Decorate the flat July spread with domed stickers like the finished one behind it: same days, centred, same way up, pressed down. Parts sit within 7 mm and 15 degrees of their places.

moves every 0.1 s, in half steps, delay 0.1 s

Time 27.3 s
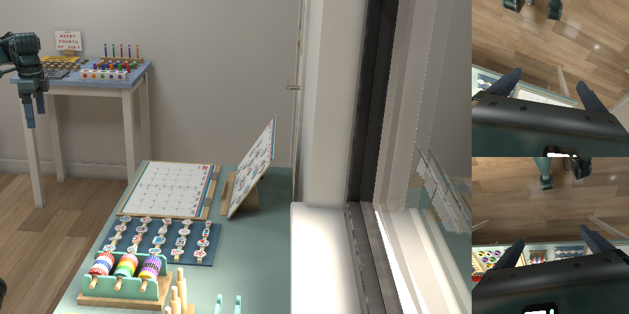C525 R345632545500600500492500600110e330591472 L356645625500600499492501600110e322610690

hold
B502498500
B509494499
B518488498
B528482498
B536477497
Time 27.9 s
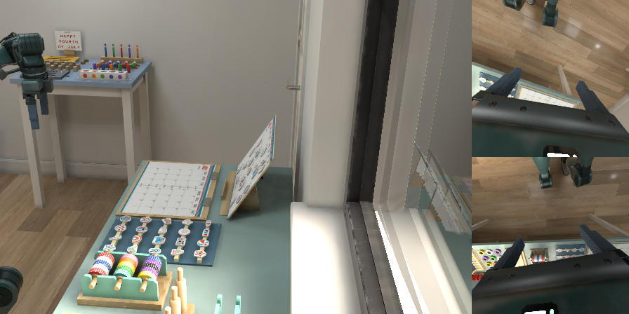C525 R350632542500600500492500600110e333591470 L361645622500600499492501600110e326610688

B543473497
B548468496
B552466496
B555464495
B557463495
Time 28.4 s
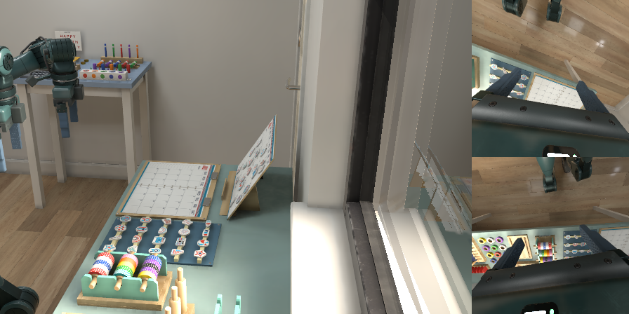C525 R375632527500600500494500600110e356591456 L387645607500600499494501600110e352610674

B556463495
B554465496
B550467496
B545470496
B539475496
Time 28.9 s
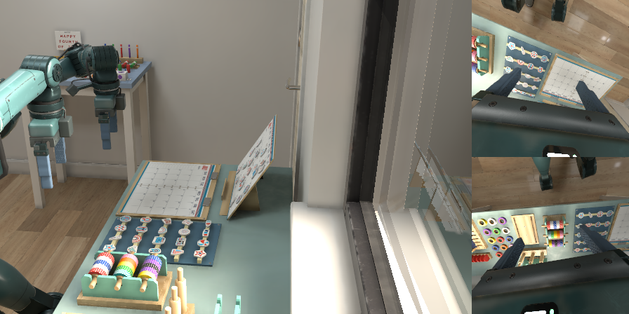C525 R404632509500600500495500600110e384591438 L418645588500600499495501600110e384610656

B532480497
B523485498
B514490499
hold
hold
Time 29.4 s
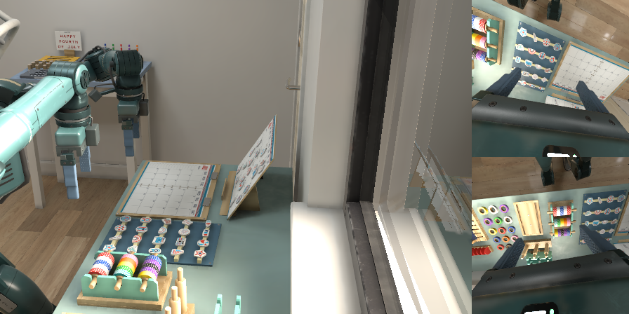C525 R418632500500600500496500600110e399591428 L432645579499600499496501600110e401610646

hold
hold
hold
R499500493 L494504485500484500460
R500500484 L487508470501468498460
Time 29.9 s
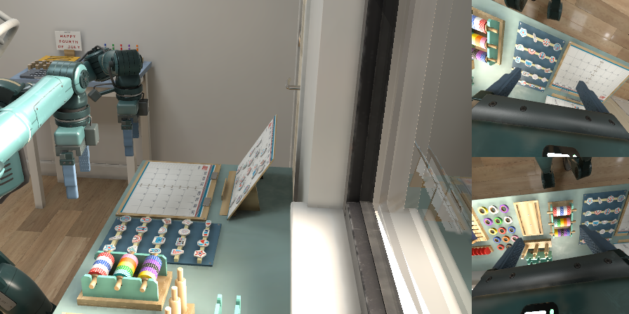C525 R417632500500600500496500600110e399591428 L431645579500600499495501600109e401610646

R501500473 L482516455503462499460
R501500469 L479522447500462500460
R501500466 L477528443500460500460
R501500466 L477532443500460500464
R499500465 L479538447500460500500
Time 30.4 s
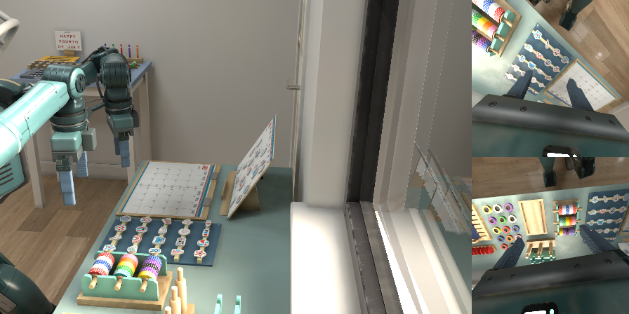C525 R418632493500600500496500600110e396594423 L426651566500600501461499592064e406608639

R501502466 L481544453498462499500e522498464
R501502466 L481550457498462499500
R501500466 L484552459498460499500
R501500466 L486556464499460502500
R501500466 L487560470499462502500
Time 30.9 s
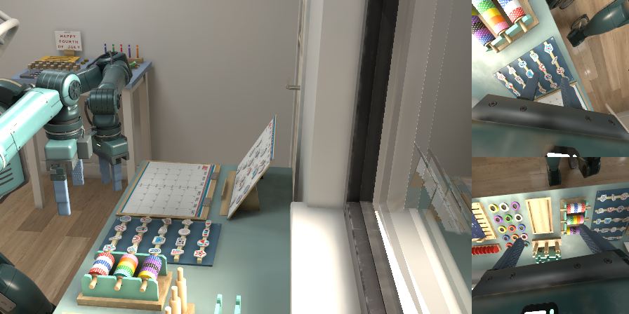C525 R418632483500600500496500600110e391599417 L422663554500600500431500572042e413609629

R501500466 L489562475498462499500
R501500466e478510486 L491564479498460499500
R501500466e475510484 L493566484500460500500
R502500467 L495566488500462500500
R502500467 L496566491498462499500e510528487
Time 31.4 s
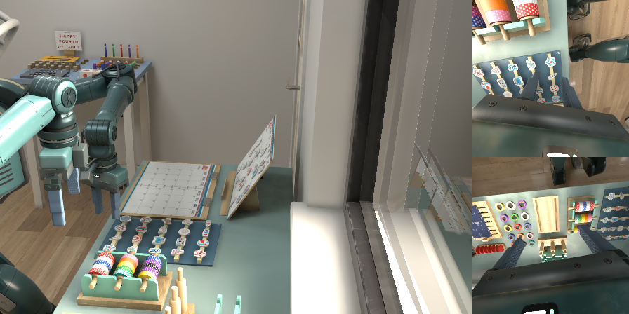C525 R418632474500600500496500600110e385602412 L419681548500600500410500543042e418615623

R501500466 L497566494498460499500e508524491
R500500472 L499554497500460500500e506524494
R500502479 L500540500500464500500
R500500488 L500522500500478500500
hold
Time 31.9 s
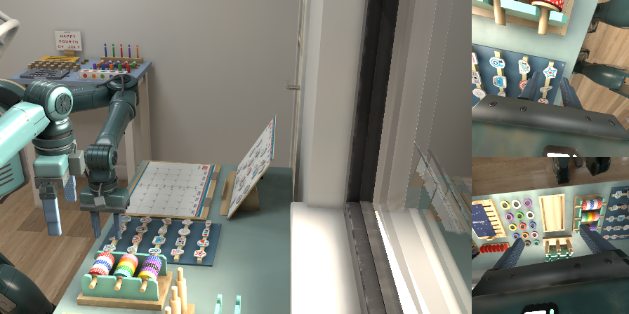C525 R419632467500600500496500600110e381606409 L419695547500600500401500510042e420622620

hold
hold
hold
L503526502
L506548501
L504542500
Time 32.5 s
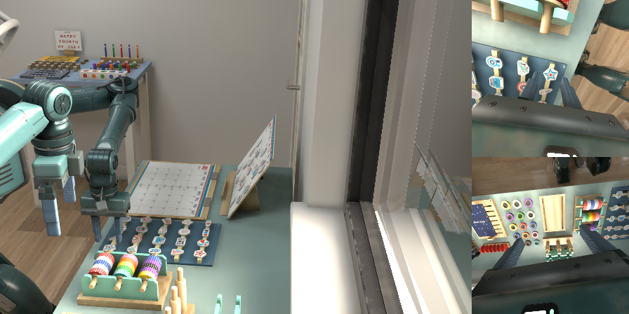C525 R418632467500600500496500600110e380606408 L419699547500600500400500509042e420624620

L500520500
R500500500 L500506500
hold
hold
L500500500500500500485
hold
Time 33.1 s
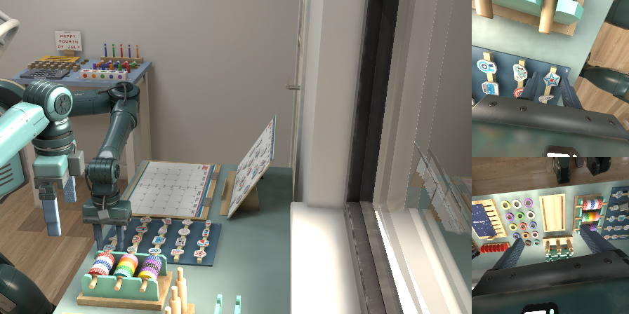C525 R418632467500600500496500600110e380606408 L420703547500600500400500509042e420628620

hold
hold
L500498500
L500488500
L503478504
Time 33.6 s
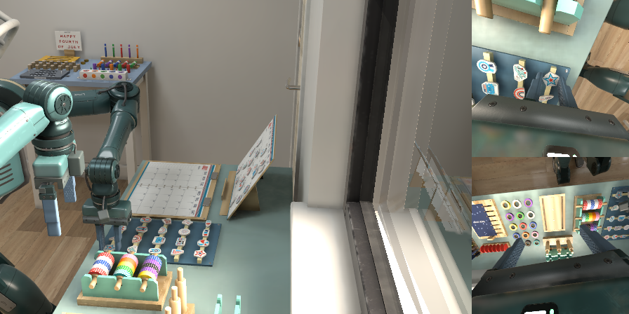C525 R419632467500600500496500600110e380606408 L420703547500600500400500509030e420628620

L513480521
L524488543
L537490569
L548488586
L552490596
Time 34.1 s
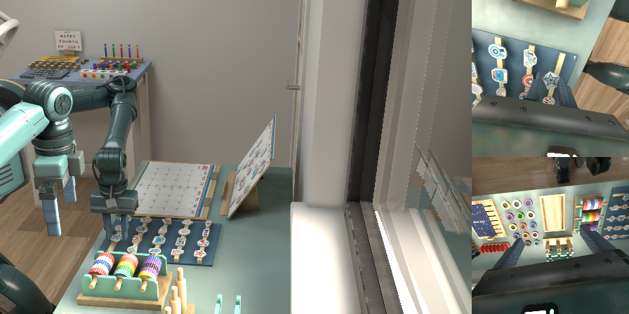C525 R418632467500600500496500600110e380606408 L424699556500600500400500509030e416625628

L554492597e452488565
L555494595e454490557
L553494594e456498551
L553498594e460500542
L552504596e465500533
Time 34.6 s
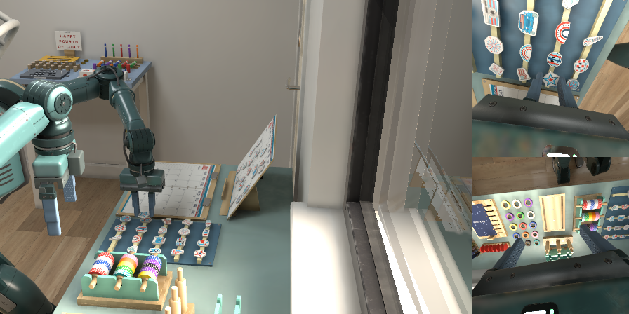C525 R419632467500600500496500600110e380606408 L439696581500600500400500509030e404623645

L555506595
L555508595
L553510594
L553512594
L555514595
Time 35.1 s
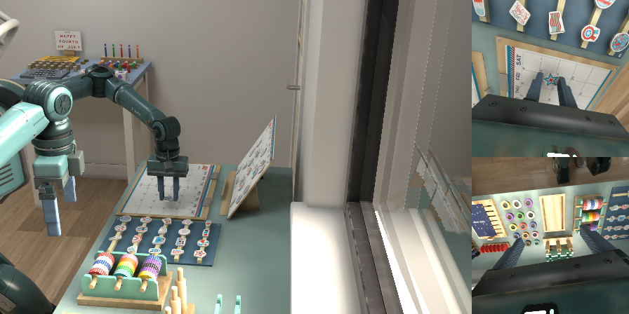C525 R418632467500600500496500600110e380606408 L452698607499600500400499509030e396624653

L553516594
L544516577
L532512557
L517506530
hold
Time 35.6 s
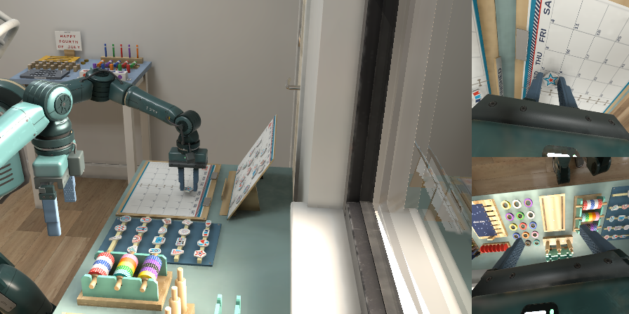C525 R418632467500600500496500600110e380606408 L464702629499600499400499509030e396627653

hold
hold
hold
L500508500
L498516499500502500500
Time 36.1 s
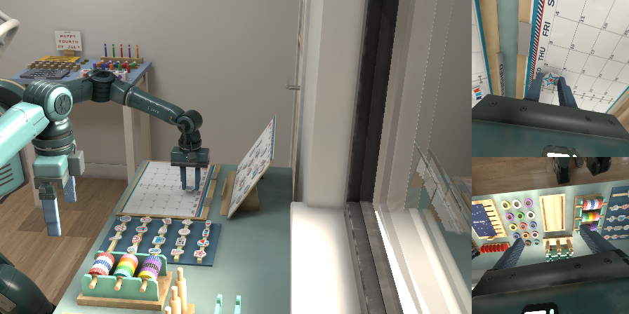C525 R418632467500600500496500600110e380606408 L465702630500600500400500509030e396628653

L498518499
L498512499500502500505
L500506500
hold
hold
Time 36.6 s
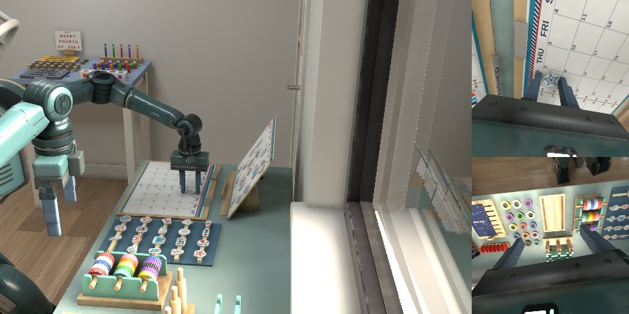C525 R418632467500600500496500600110e380606408 L465705630500600500401500511035e396629652

L500498500
L500490500
L500482500500500500478
L500486500
hold
hold
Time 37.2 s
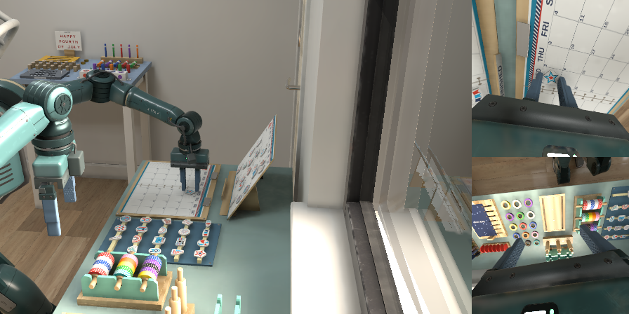C525 R418632467500600500496500600110e380606408 L465703630500600500401500511026e396628653

hold
hold
L500502500
L500508500
L500516500
L500520500
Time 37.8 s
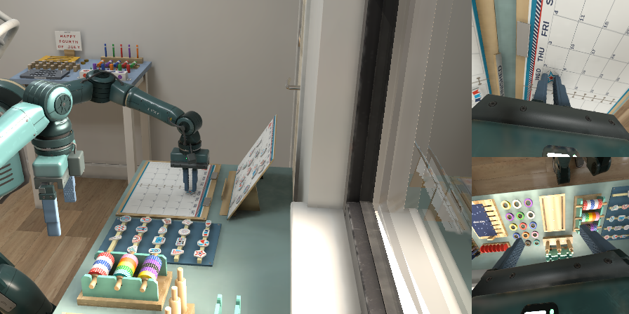C525 R418632467500600500496500600110e380606408 L465703630500600500401500511013e396628653

L498520499
L498520499
L498518499
L498500499e503492499
L497482496502500501523
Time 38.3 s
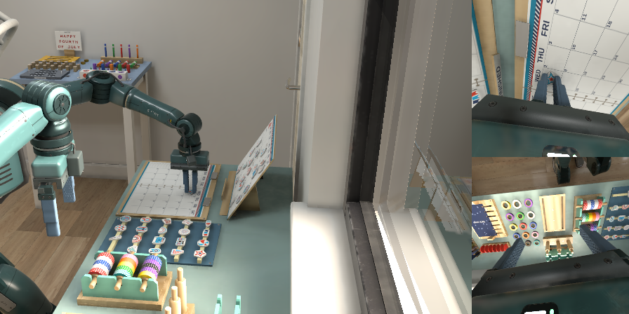C525 R418632467500600500496500600110e380606408 L465705630500600500401500510013e396629652

L498474478
L499476456
L499482428
L500482410
L499482403
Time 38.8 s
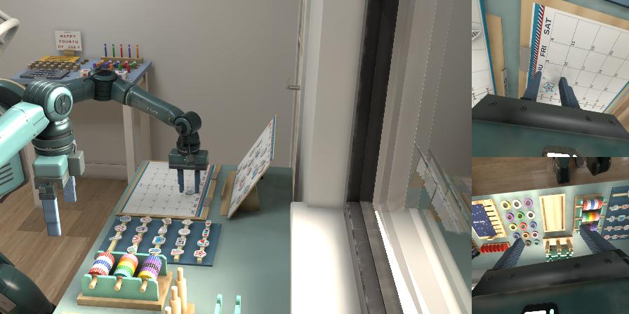C525 R419632467500600500496500600110e380606408 L465699618500600501401500511036e398626651

L500482402
L498486401498498499500e536486461
L497492402
L497496402
L500498402
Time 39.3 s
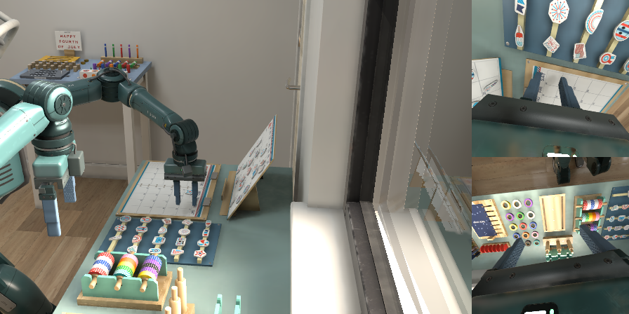C525 R418632467500600500496500600110e380607408 L464696592500600500400500510036e408623641

L500504402
L499508403
L499510403
L498512405
L498510421
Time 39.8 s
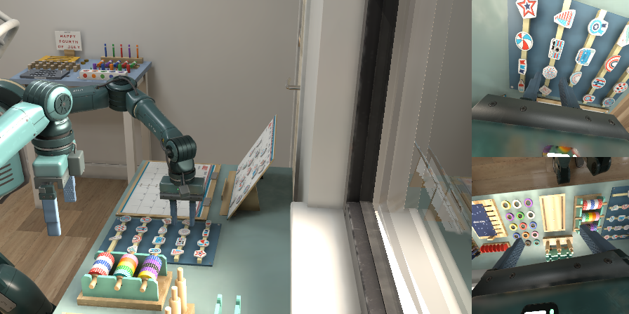C525 R418632467500600500496500600110e380606408 L464697566500600500400500510036e418625625

L498508442
L500504468
hold
hold
hold
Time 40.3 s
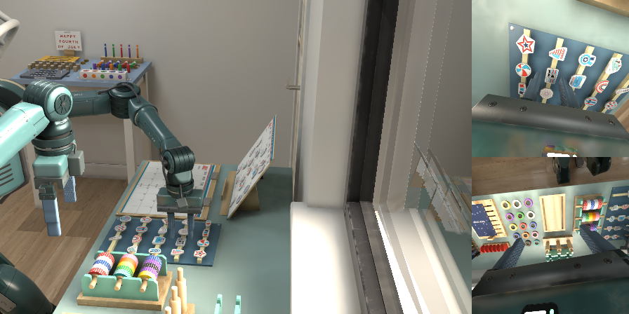C525 R418632467500600500496500600110e380606408 L464699555500600500400500510036e422627615

hold
L499514502
L497524501
L497522501
L500512500
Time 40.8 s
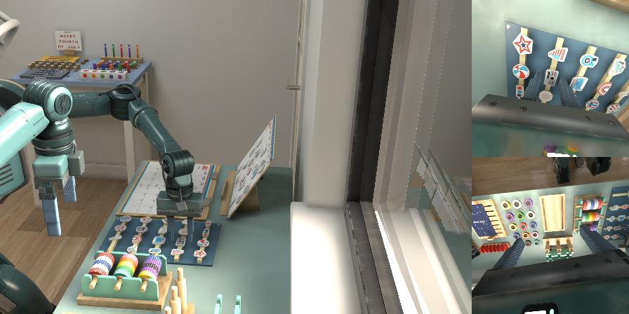C525 R418632467500600500496500600110e380606408 L464702556500600500400500510036e422628615

hold
hold
L500500500500500500485
hold
hold
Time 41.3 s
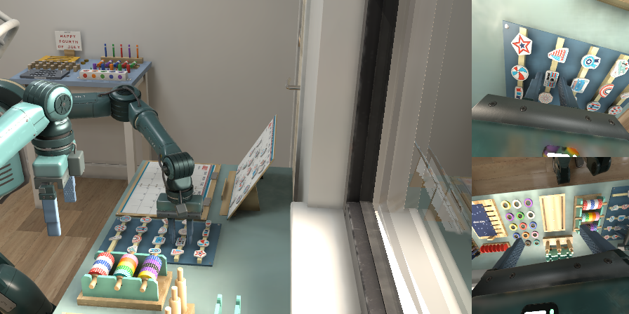C525 R418632467500600500496500600110e380606408 L464703556500600500400500510028e422629615

hold
L500498500500500500496
L500488500
L500478504
L498480524
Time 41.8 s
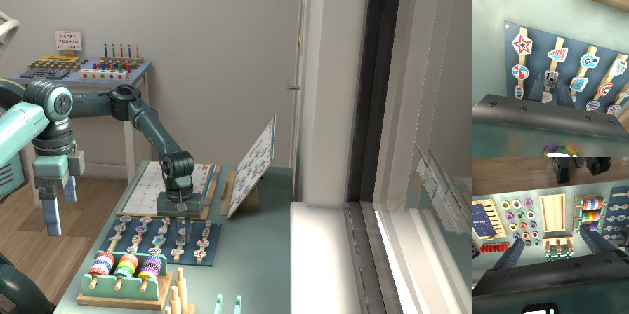C525 R418632467500600500496500600110e380606408 L464701556500600500400500510023e422628615

L496488548e484482541
L494490577
L492488596
L491488605
L491492605
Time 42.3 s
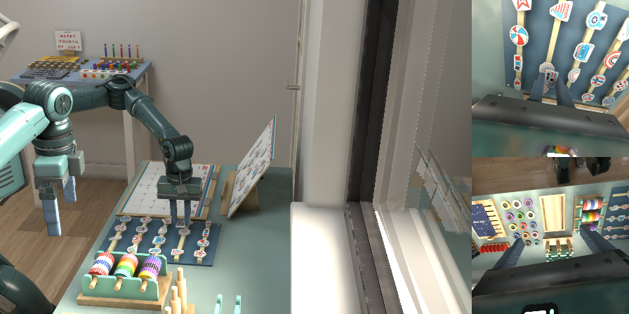C525 R418632467500600500496500600110e381607409 L462698574500600500400500510023e417625627

L491494605
L493496606
L491498605
L491502605e450496552
L492504604e451496546
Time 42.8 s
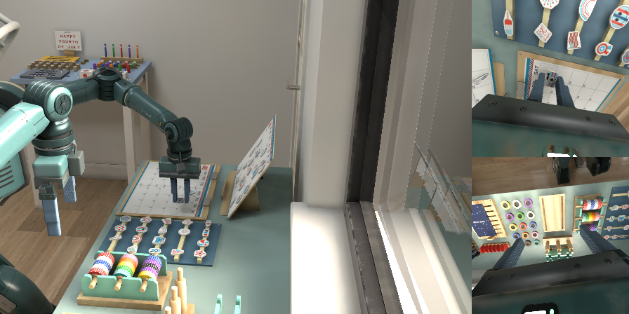C525 R418632467500600500496500600110e381607409 L460696602500600500400500510023e404624646

L494508604e455500539
L493512606
L493512606
L491516605
L493516602
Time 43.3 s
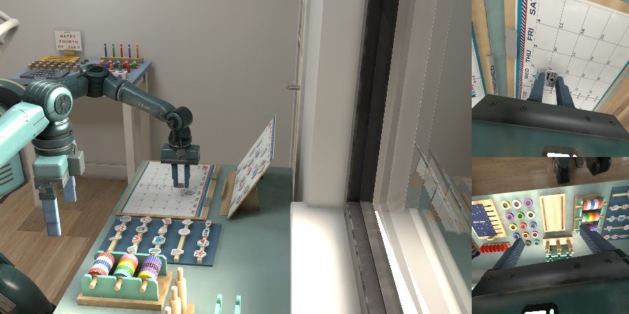C525 R418632467500600500496500600110e380606408 L458699630500600500400500510023e391625656

L494514584
L495510562
L498506536
hold
hold
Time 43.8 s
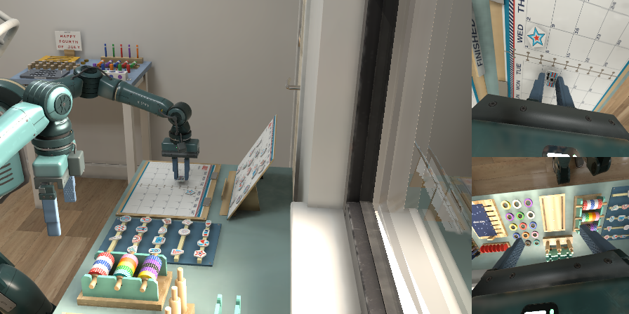C525 R418632467500600500496500600110e380606408 L457702647500600500400500510023e385627660

hold
L498510499499498502500
L498518499499496502500
L500520500
L500512500500500500510
L500506500500500500505
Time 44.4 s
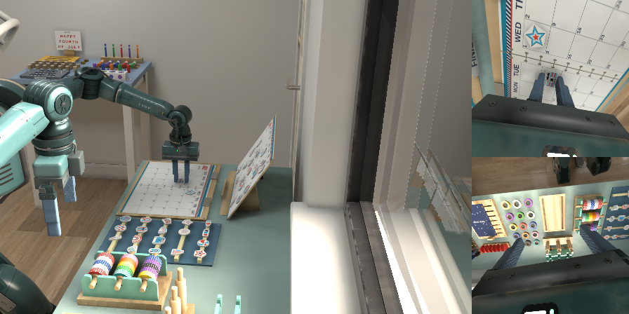C525 R418632467500600500496500600110e380606408 L456705647499600500400499508023e386628660

L500500500
L500490500
L500482500
L500486500
L500494500
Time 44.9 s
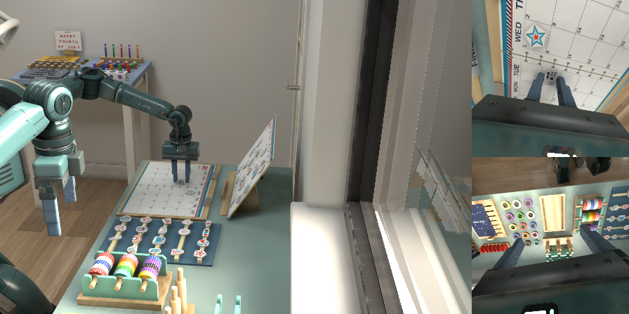C525 R418632467500600500496500600110e380606408 L456704647499600500400499508028e386628660

hold
L500500500500500500480
hold
hold
hold
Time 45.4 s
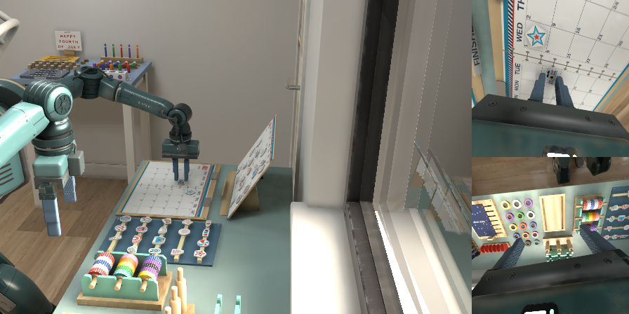C525 R418632467500600500496500600110e380606408 L456703647499600500400500508016e385628660

hold
hold
L500502500
L500508500
L500516500
L500520500
